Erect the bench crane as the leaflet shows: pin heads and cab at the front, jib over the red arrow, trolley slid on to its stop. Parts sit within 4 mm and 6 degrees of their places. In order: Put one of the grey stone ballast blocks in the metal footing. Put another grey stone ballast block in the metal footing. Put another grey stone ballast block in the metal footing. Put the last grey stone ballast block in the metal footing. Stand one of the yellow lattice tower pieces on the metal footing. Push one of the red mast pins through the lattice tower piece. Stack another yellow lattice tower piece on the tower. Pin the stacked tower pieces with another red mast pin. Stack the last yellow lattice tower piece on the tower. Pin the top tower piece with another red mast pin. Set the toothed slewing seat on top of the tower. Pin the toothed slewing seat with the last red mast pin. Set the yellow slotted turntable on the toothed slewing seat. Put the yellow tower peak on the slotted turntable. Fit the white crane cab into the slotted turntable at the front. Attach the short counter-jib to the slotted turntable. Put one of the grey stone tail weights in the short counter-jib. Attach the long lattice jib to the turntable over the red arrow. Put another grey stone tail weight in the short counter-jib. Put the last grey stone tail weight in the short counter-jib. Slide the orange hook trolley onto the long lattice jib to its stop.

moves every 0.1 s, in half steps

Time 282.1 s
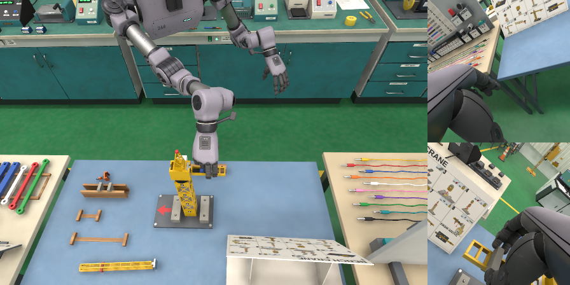C552 R492682363498600501497501400032t515523624i523571625m505571625r488544555l472540551e454655455 L562709497500600500454500589096t515512623i526395624m505394625r484394622l460398603e529698588

R500500500t499500500i500499500m500499500
Rt500499500i500501500m500501500
hold
Rt501500500i500501500m500501500
R500496500t500499500i500502500m500501500
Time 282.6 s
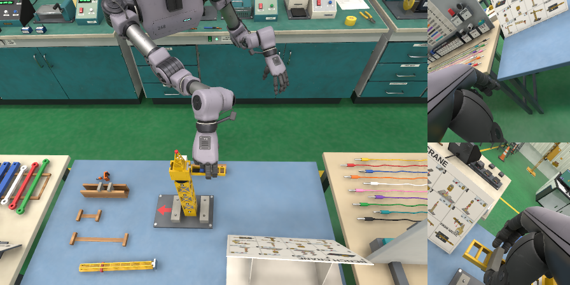C552 R492682363498600501497501400036t515521624i523572625m505572625r488543555l472540551e454655455 L562709497500600500454500589096t515512623i526395624m505394625r484394622l460398603e529698588

R497480501t500495500i500505500m500505500
R496460500t500502500i500499500m500499500r501497511l501497509
R486440497t500504500i500498500m500498500
R472426497499500502500t501511498i500494499m500494499r500498507l500499505
R451418499499502502500t500502500i500499500m500499500r500500502l500500502
